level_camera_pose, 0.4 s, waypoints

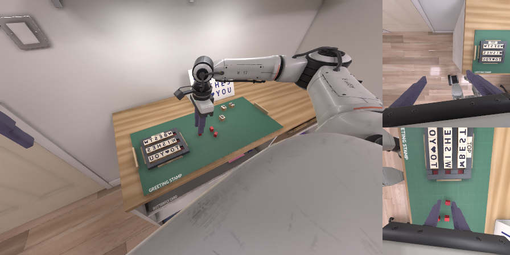R 36 424 388, 0 100 0, -29 0 96, 32. L -377 197 108, 0 100 0, 82 0 58, 128. Base. Camera 494, 0 74 68, 100 0 0
R509606347500600500471500596032 L406549277500600500582500558128 B500500500

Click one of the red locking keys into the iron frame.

R512610350500600500472500596032
